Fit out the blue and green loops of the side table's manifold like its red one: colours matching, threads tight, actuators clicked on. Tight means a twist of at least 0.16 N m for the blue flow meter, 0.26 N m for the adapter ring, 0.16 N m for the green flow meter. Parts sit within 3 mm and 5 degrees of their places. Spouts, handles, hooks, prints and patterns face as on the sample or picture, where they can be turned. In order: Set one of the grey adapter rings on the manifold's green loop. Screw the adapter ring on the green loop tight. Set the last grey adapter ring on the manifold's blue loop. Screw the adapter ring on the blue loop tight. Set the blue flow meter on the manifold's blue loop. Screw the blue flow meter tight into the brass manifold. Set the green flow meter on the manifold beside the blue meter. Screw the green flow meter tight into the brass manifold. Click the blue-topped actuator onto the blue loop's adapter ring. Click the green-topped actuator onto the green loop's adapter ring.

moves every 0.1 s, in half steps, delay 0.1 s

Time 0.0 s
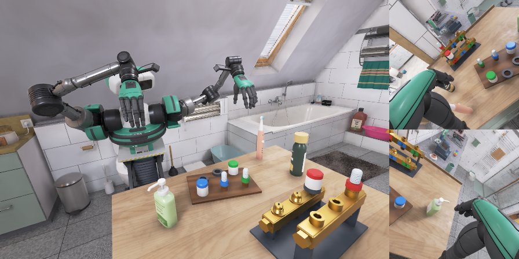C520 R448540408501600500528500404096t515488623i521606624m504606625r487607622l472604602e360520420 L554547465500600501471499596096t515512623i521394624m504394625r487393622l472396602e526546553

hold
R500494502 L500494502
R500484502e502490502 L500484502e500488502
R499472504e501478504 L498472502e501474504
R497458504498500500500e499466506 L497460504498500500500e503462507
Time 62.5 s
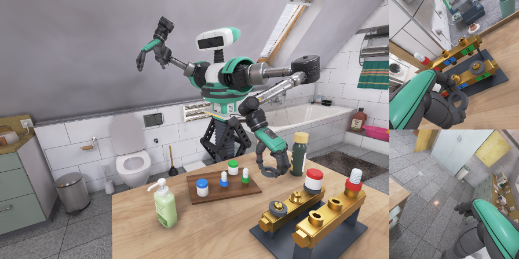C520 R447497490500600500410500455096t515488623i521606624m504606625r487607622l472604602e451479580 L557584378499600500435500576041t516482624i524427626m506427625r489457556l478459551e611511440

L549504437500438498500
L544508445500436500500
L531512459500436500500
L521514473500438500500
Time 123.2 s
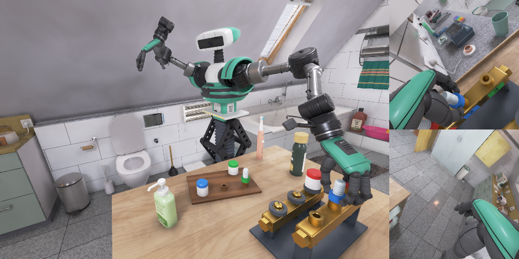C520 R447497490500600500410500455096t515488623i521606624m504606625r487607622l472604602e451479580 L581579340500600499470501595029t515477624i524434626m506433625r490460566l478461560e607504438

Lt501481495i499507497m500508497r500500497l501500497
Lt502471491i498512496m499513495
Li498514496m499513495r500500497
Lt502472491m499514495r500500497l501500497
L500500500500510500500i498515495
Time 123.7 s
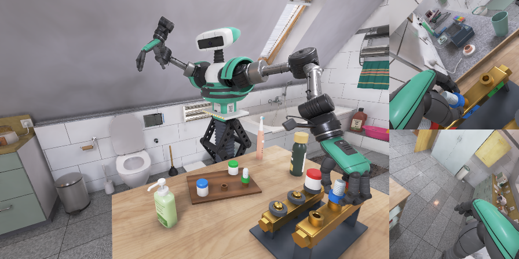C520 R447497490500600500410500455096t515488623i521606624m504606625r487607622l472604602e451479580 L581579340500600500470500595025t516474624i524435625m506434625r490460563l479461557e607504438

L500500500500526500500r500500497
L500500500500536500500t502472490r500500497l500500498
L500500500500540500500
L502500500500530500500
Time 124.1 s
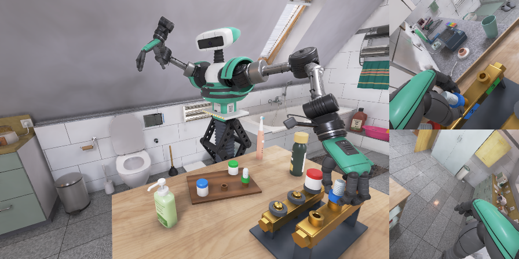C520 R447497491500600500410500455096t515488623i521606624m504606625r487607622l472604602e451479580 L581579340500600500485500599024t518474624i524436625m505435625r491460560l479461554e609504439

Lt496473490m501512495r499499498l500499498
L498498500500504500500
hold
Lt493473490m501511495r500499499l500499499
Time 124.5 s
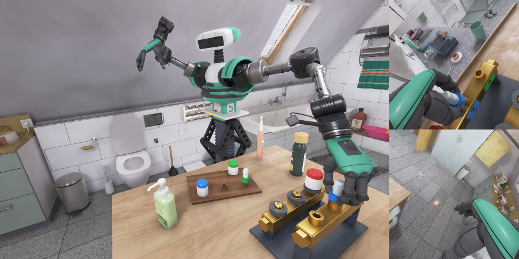C520 R447497490500600500410500455096t515488623i521606624m504606625r487607622l472604602e451479580 L581579340500600500498500600023t521474624i524435625m505436625r490459557l479460552e610504440

L498500500500508500500
L498500500498520500500
L498498500498528502500t492473490r500498499l500499500
L498498500500530500500
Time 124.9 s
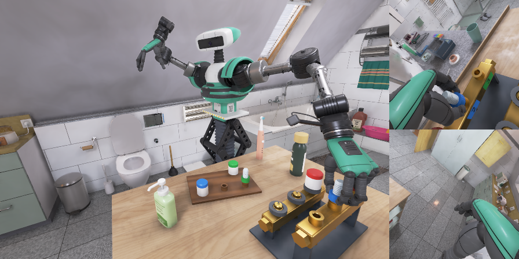C520 R447497491500600500410500455096t515488623i521606624m504606625r487607622l472604602e451479580 L581579340501600500507500600023t521473624i524435625m505436625r490459556l478459551e610505440

L498498500500524500500t490473490
hold
hold
L498498502500500500500t491474491i498513496m500510496
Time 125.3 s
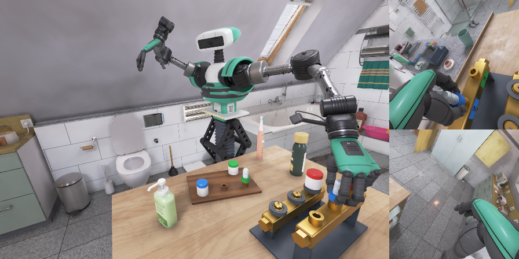C520 R447497490500600500410500455096t515488623i521606624m504606625r487607622l472604602e451479580 L581579340500600500519500598023t521474624i524435625m505437625r490457556l478458551e611506441

L498498502500492500500t494487496i499506498m500505498
L498498502500486500500t500501500i501500500m501500500
L498498502500490500500i500499500m500499500
Lt501501500i500498500m500499500
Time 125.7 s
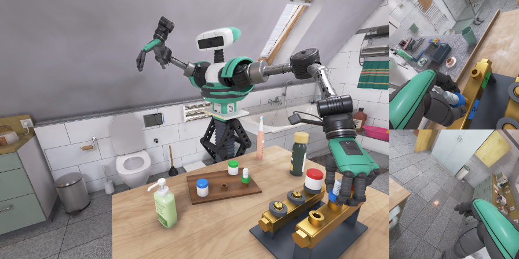C520 R447497490500600500410500455096t515488623i521606624m504606625r487607622l472604602e451479580 L581579340500600499512501599026t521475624i525434625m505435625r490457556l478458551e611505441

Lt500501500i499498500m500498500
Lt500503500i500497500m500497500
Lt497506500i500494500m501492500r500501502l500500502
Lt496504500m501492500r500502506l501502505
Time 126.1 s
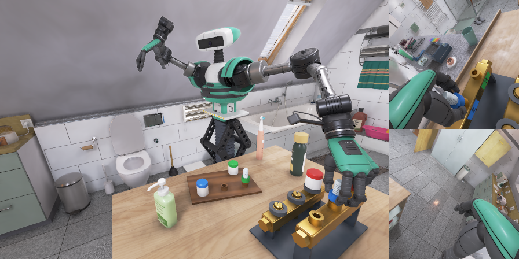C520 R447497490500600500410500456096t515488623i521606624m504606625r487607622l472604602e451479580 L581579340500600499511501599031t521478624i524431625m505432625r490457556l478458551e610505441

Lt496502500m501495500r500501505l500501503
L502498500t497500500r500503504l501502505
L502484500r500502504
L502466500
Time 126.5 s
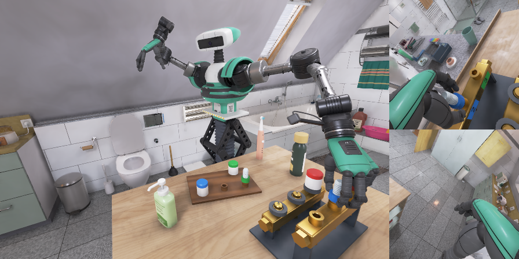C520 R447497490500600500410500455096t515488623i521606624m504606625r487607622l472604602e451479580 L581579340500600500511500599040t516481624i524427625m506426625r490460562l478460556e610505441

L500450500t499500500i499499500l500500502
L497442504t499501500i499498500m500499500r500499502
L486446522
L474456544
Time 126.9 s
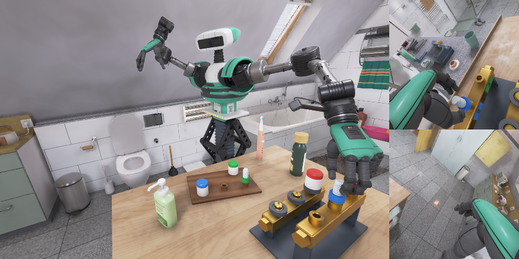C520 R447497490500600500410500455096t515488623i521606624m504606625r487607622l472604602e451479580 L580568341500600499511501599041t515481624i523426625m506425625r490460565l478461559e612503443

L457474572e528474539
L444488594502502500500
L438496603
L438500605
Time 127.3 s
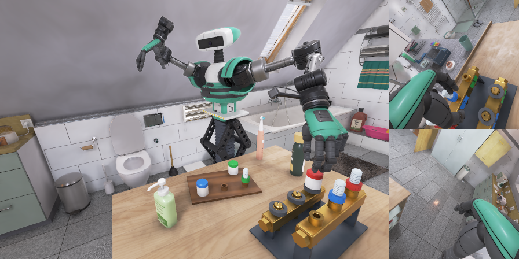C520 R447497490500600500410500455096t515488623i521606624m504606625r487607622l472604602e451479580 L571563357500600499512501599042t515481624i523425625m506425625r490460566l478461559e617497451

L438502605502502500500
L436502605
L436502605
L436504605502502500500e507496517
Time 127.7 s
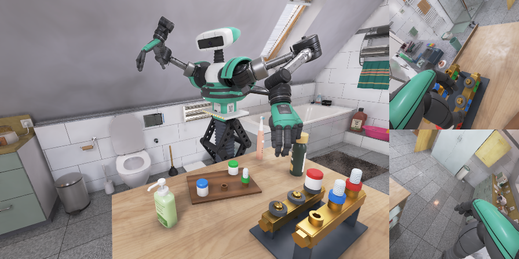C520 R447497490500600500410500455096t515488623i521606624m504606625r487607622l472604602e451479580 L558563379500600499513501599042t515481624i523425625m506425625r490460566l478461559e620491459

L441520600e505504505
L446540590
L460566566502502500500
L475588540
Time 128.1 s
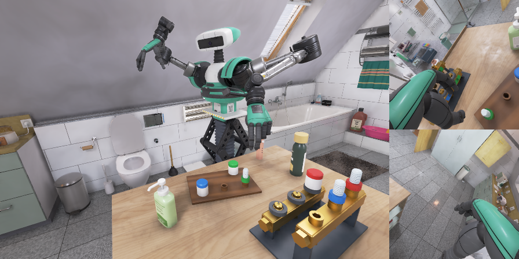C520 R447497491500600499410500455096t515488623i521606624m504606625r487607622l472604602e451479580 L545569399500600499513501599042t515481624i523425625m506425625r490460566l478461559e621491460

L487594518502502500500
L495590507
L500570502
L502546500
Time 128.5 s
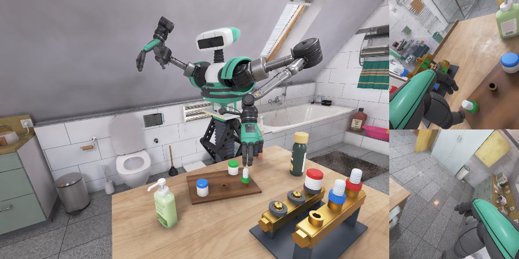C520 R447497490500600500410500455096t515488623i521606624m504606625r487607622l472604602e451479580 L543588402500600500515500599042t515481624i523425625m506425625r490460566l478461559e617495451

L502522500
hold
L500500502
hold
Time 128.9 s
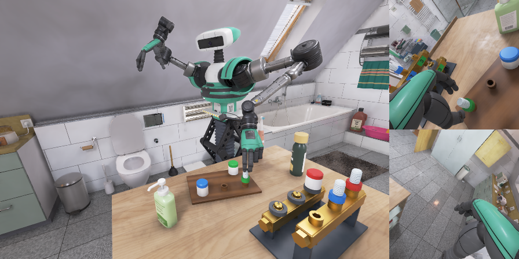C520 R447497491500600500410500455096t515488623i521606624m504606625r487607622l472604602e451479580 L543593402500600500515500599042t515481624i523425625m506425625r490460566l478461559e615498448

L500502500
L500510500
L500522500
L500532502
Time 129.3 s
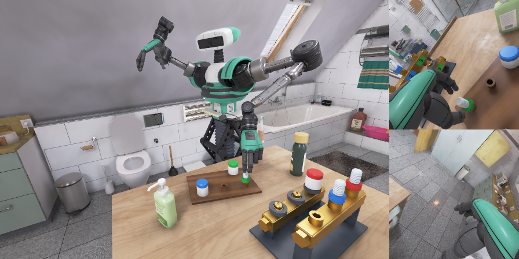C520 R447497490500600500410500455096t515488623i521606624m504606625r487607622l472604602e451479580 L543594402500600500515500599042t515481624i523425625m506425625r490460566l478461559e615498448

L500536500
L500538500
L502538500t500497500i500502500m500502500
L500534500t500495500i500508500m500508500
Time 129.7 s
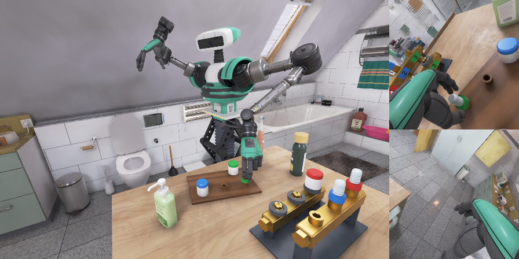C520 R447497490500600500410500455096t515488623i521606624m504606625r487607622l472604602e451479580 L543602403500600500515500599042t515481624i523425625m506425625r490460566l478461559e613501444

L500528502t500495500i500510500m500510500
L500516502t500495500i500505500m500505500
Lt500496500i500504500m500504500
Lt500501500i500501500m500501500
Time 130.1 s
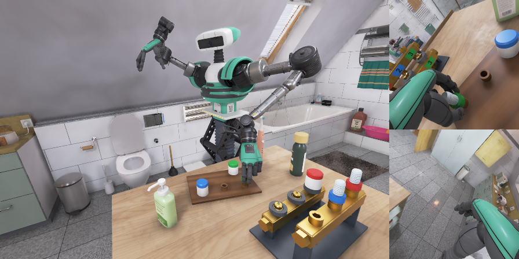C520 R447497490500600500410500455096t515488623i521606624m504606625r487607622l472604602e451479580 L543607403500600499515500599029t515476624i523433625m506433625r490460566l478461559e610504441

Lt501487497i499508498m500507498r500500499
Lt503472490i498515495m499514494r500500497l500500498
L500500500t504465486i498518494m499517492l501500497
Lt503469488i498516494m499515493r500500497
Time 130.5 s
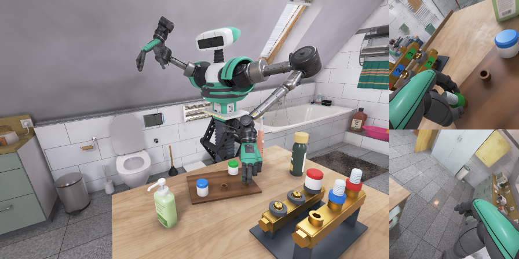C520 R447497490500600500410500455096t515488623i521606624m504606625r487607622l472604602e451479580 L543607403500600500515500599024t516473624i523435625m506434625r490460564l478460558e610504441

Lt502471490i498517495m500516494r500500497l501499498
L500496500t502475491i498515495m500514494l500500498
L500482500t502478493i498512497m500512496r500500497l500500498e514498513
L500464500t501482495i498510497m500509497l500500498e517490519
L500440500500488500500t501486497i499508498m500507498r500499497l500499498
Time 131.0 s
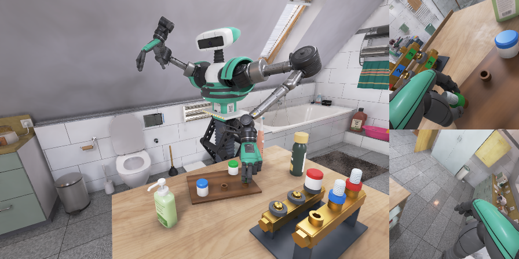C520 R447497490500600500410500455096t515488623i521606624m504606625r487607622l472604602e451479580 L543606403500600500515500599024t515474624i524435625m506435625r491460560l479460555e611504442

L500416500500476500500t501489497i499507498m500506497l500499498
L501402496500468500500t501491498i499506499m500505498l500499498
L503396492500462500500i499505499r499499498l500499498
L507402473502456500500t501487497i499507498m500507498
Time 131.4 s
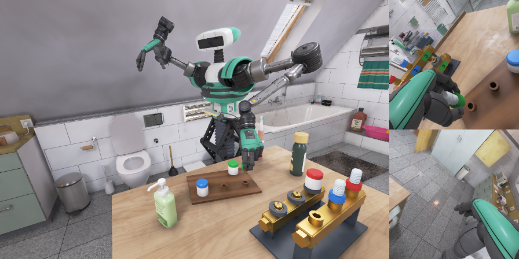C520 R447497490500600500410500455096t515488623i521606624m504606625r487607622l472604602e451479580 L543590402500600499500501600025t515475624i524435625m506434625r491459558l478459552e615500447

L513412447502452500500t501484496i499508497m500508497r499499499
L522438417500450500500t501483495i499509497m500509497r500498499
L528466393500450500500e470528460
L530488379500452500500t502481495i498509498m499509497
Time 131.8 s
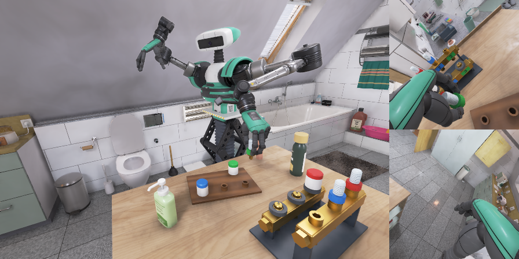C520 R447497491500600499410500455096t515488623i521606624m504606625r487607622l472604602e451479580 L546572392500600500466500594025t515475624i524436625m506435625r490458556l478458551e615500446

L531496377500456500500t502480495m499510497
L533500378500458498500i498510497
L533500378498458498500t502481495
L533500378498458500500t501484496i499509497m500509497
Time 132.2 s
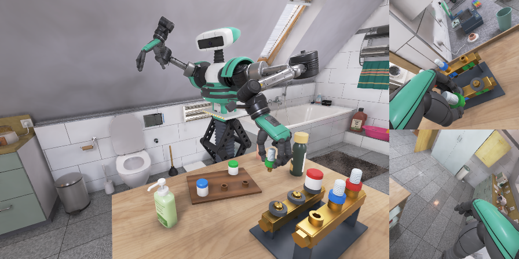C520 R447497490500600500410500455096t515488623i521606624m504606625r487607622l472604602e451479580 L553570367500600501437499578024t515474624i524435626m506435626r490457556l478458551e605507436

L533500378496460499500t501486497i499508498m500507497
L529504387496466497500t501487497i499507498
L527508401496470497500t501488497i499506498m500506497
L521514426496470497500t501488497m500505498
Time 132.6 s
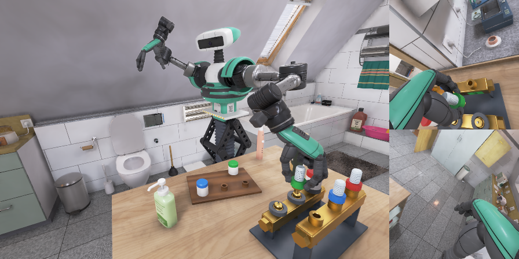C520 R447497490500600499410500455096t515488623i521606624m504606625r487607622l472604602e451479580 L560570342499600501418499557025t515475624i524436625m506435625r490457556l478458551e588517426

L514516454496472497500
L506512479496482497500t501486497m500507498
Lt502484496i498508498m500508497
L502498498498498498500t502483496
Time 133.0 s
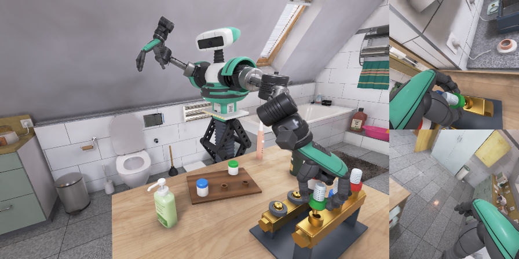C520 R447497490500600500410500455096t515488623i521606624m504606625r487607622l472604602e451479580 L563573331499600501409499541025t515475624i524436625m506435625r490457556l478458551e570523422

hold
L500498498498500500500t501484496
hold
L500500500t501486497i499508498m500507498
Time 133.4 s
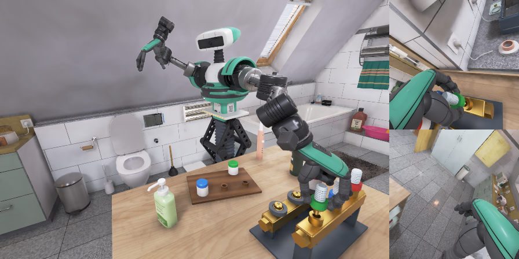C520 R447497490500600500410500455096t515488623i521606624m504606625r487607622l472604602e451479580 L563573331500600500408500540025t516475624i523435625m506435625r490457556l478458551e569523422

hold
hold
L502502500t501487497i499507498m500506498
L502508500t501488497i499506498
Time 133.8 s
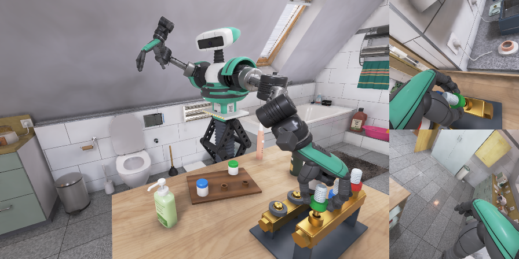C520 R447497490500600500410500455096t515488623i521606624m504606625r487607622l472604602e451479580 L563573331500600500408500540025t516475625i524436625m506435626r490457556l478458551e570523422

L502514500t501489498m500505498
L500516500i499505499
L500516500
L500514502500502500500
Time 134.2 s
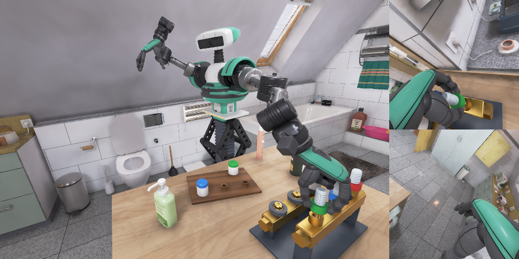C520 R447497490500600500410500455096t515488623i521606624m504606625r487607622l472604602e451479580 L563576331500600500408500540025t516475625i524436625m506435626r490457556l478458551e570524422

L500508500500522500500t500490497
L500502500500548500500t500491498m500504499
L500502500500574500500
L500502500500588500500t500488497i499506498m500505498r500500501
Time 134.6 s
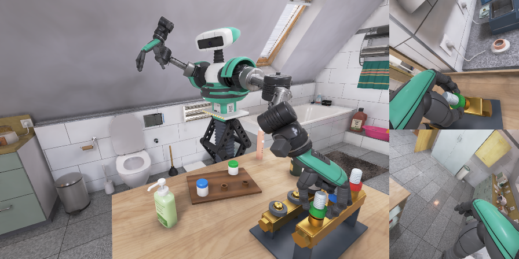C520 R447497491500600500410500455096t515488623i521606624m504606625r487607622l472604602e451479580 L563578331500600499416501554025t516475624i524435626m506435625r490457556l478458551e577523423

L500502502500596500500t500486497i499507498m500506498
L498502502500598500500e566458527
L498502502500594500500t500484496i499508498m500507498
L500502502500590502500t500485496r500500499
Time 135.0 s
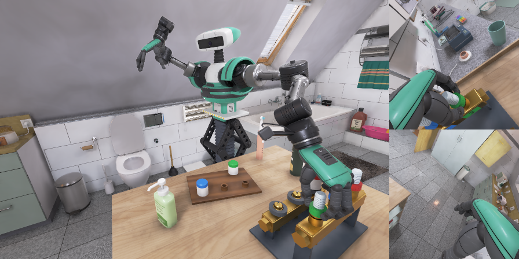C520 R447497491500600500410500455096t515488623i521606624m504606625r487607622l472604602e451479580 L563578330501600500468501595025t516475624i524435626m506435625r490457556l478458551e594514428

L500502502500584502500
L500502502500578500500t500487497
L500502502500576500500
L500504502500572500500t500488497m500507497
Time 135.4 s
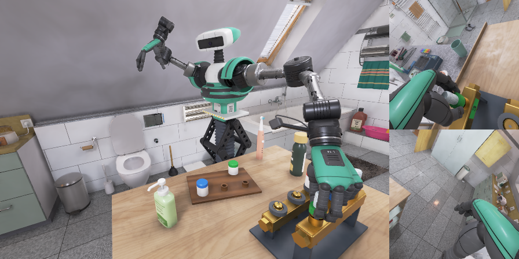C520 R447497490500600500410500455096t515488623i521606624m504606625r487607622l472604602e451479580 L563578331500600500529500596025t516474624i524435626m506434626r490457556l478458551e598512431

L500504502500566500500i498508498
L500502502500542500500t500489498
hold
L502502502500504500500t501486497m500508498
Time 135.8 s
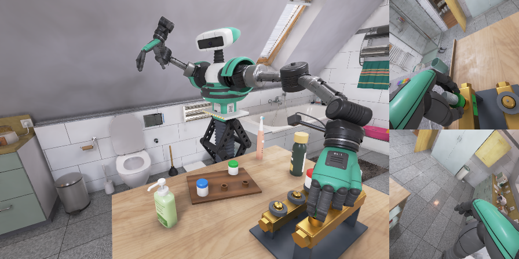C520 R447497490500600500410500455096t515488623i521606624m504606625r487607622l472604602e451479580 L563578331500600500566500575025t515474624i524435626m506434625r490457556l478458551e594516428

L502502502
Lt501487497
Lt501491498i499506498m500506498
Lt500497499i500502499m500502499
Lt500501500i500499500m500499500
Lt500501500i500499500m500499500
Lt500502500i500498500m500498500
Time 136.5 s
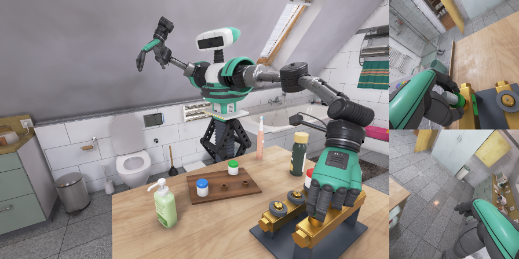C520 R447497490500600500410500455096t515488623i521606624m504606625r487607622l472604602e451479580 L563578331500600500568500574027t515475624i524433626m506433626r490457556l478458551e593516428

Lt500503500i500498500m500498500
Lt500504500i499494500m500495500r500501501l500501501
Lt500502500i500495500r500501502
Li500497500r500502506l501502505
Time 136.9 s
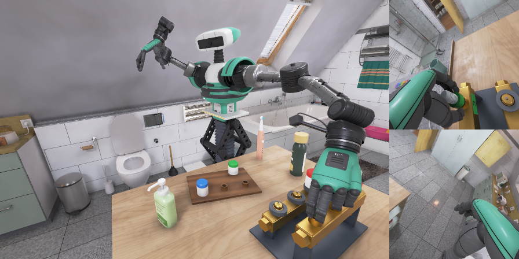C520 R447497490500600500410500455096t515488623i521606624m504606625r487607622l472604602e451479580 L563579331500600500568500574035t515479624i523429626m506429626r490458556l478459551e593516428

Lm500500499r500501504l501501504
Li500501500
Lt500499500r500502503l500500502
L500500500500496500500r500502503
L500498500500472500500r500501503l500500502
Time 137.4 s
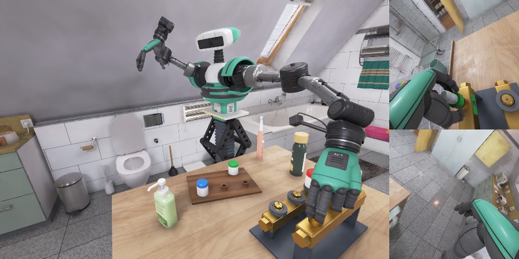C520 R447497490500600500410500455096t515488623i521606624m504606625r487607622l472604602e451479580 L563579331500600500568500574036t515479624i524428626m506428625r490459561l479460556e593516428

L502496500500448500500r500500502l500500502
L502496502500434500500
L500498502502428500500r500499502l500500502
L498498500502422502500
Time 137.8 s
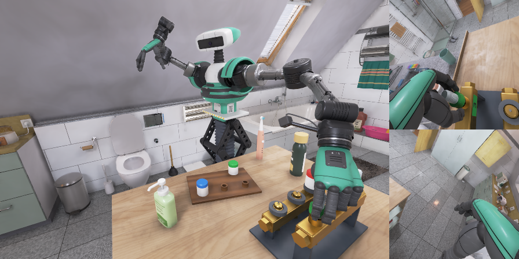C520 R447497490500600500410500455096t515488623i521606624m504606625r487607622l472604602e451479580 L563579331501600500541499591035t515478624i524428626m506428625r490461565l478460558e598513431

L498498500500418500500
L500500498500414500500
L500500498500408500500
L500500498500404500500
